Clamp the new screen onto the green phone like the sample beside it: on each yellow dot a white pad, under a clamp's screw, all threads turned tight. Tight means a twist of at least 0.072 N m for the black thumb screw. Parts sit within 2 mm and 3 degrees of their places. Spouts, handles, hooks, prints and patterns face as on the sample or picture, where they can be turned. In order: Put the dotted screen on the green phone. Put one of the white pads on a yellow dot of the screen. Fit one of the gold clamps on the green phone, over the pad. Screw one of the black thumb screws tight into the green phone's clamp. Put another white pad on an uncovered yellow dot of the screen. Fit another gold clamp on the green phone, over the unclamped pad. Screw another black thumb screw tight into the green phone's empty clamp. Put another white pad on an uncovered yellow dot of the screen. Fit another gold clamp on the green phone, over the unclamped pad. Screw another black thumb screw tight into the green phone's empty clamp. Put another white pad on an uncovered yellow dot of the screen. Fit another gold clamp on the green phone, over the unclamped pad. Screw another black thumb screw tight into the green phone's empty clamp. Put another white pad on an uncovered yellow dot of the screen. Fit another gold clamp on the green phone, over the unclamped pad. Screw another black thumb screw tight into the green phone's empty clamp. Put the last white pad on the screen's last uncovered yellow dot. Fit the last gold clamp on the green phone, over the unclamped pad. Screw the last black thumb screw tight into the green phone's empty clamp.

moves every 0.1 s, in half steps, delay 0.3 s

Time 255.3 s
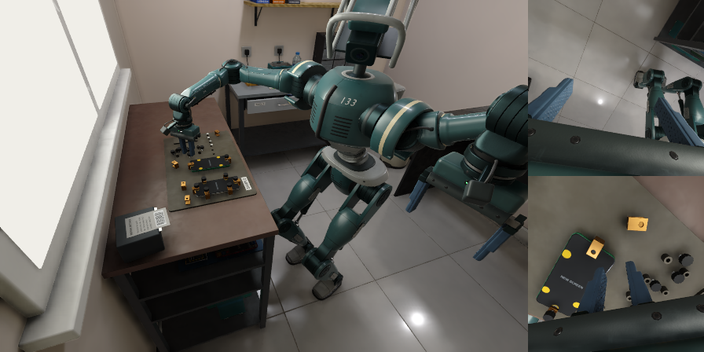C538 R428648472500600501404500528027e470581532 L582584322500600500446500584110e647541357

R493514528500426500500
R495514519500450500500
R497510510500474500500
hold
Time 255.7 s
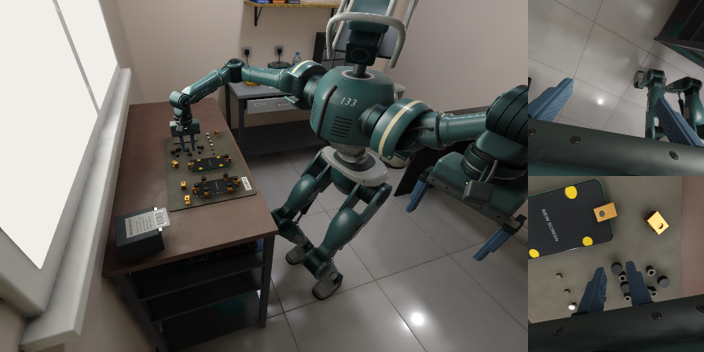C538 R426650480501600501408501461027e472581537 L582584322500600500446500584110e647541357

R500502500502498501500
hold
R500500500500500500500
R500500500
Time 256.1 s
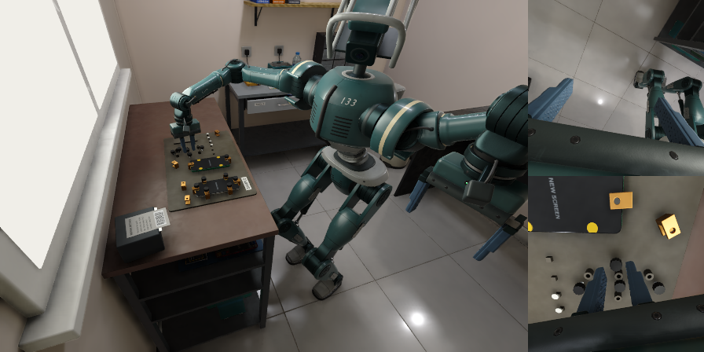C538 R425651482501600501416501446027e472582538 L582584322500600500446500584110e647541357

R500502500
R500506500
R500512500
R500516500
